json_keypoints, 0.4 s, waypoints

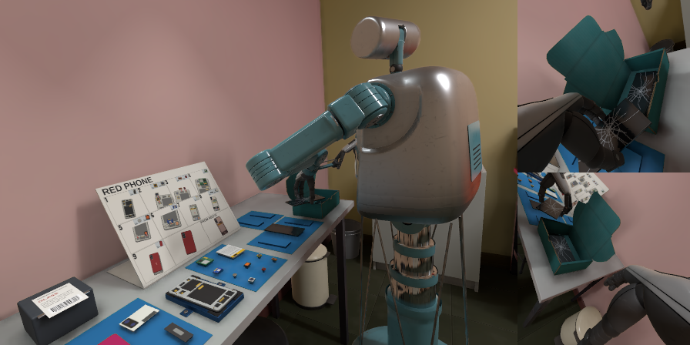R 390 -328 153, 0 0 -100, 81 59 0, 96, tips 15 -12 123, 21 106 124, 4 106 125. L 372 82 97, 0 0 -100, -93 37 0, 63, tips 15 -8 124, 21 -86 125, 4 -86 125. Base. Camera -271 951 433, 71 -68 -19, -70 -71 -9
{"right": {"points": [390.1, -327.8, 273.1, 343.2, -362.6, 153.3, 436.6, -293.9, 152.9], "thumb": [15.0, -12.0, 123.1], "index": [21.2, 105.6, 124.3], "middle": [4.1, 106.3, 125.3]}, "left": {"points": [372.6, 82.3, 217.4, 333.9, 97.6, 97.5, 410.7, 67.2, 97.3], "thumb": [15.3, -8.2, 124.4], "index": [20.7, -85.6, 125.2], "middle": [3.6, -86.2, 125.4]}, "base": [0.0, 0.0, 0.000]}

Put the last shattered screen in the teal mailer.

{"right": {"points": [390.3, -328.1, 273.0, 343.4, -362.7, 153.1, 436.8, -294.0, 152.8]}, "left": {"points": [404.4, -50.5, 210.5, 372.3, -54.4, 90.0, 439.6, -46.4, 90.9], "thumb": [16.3, -27.9, 122.3], "index": [20.3, -73.2, 124.4], "middle": [3.8, -78.8, 124.5]}, "base": [-0.1, 0.0, 0.000]}
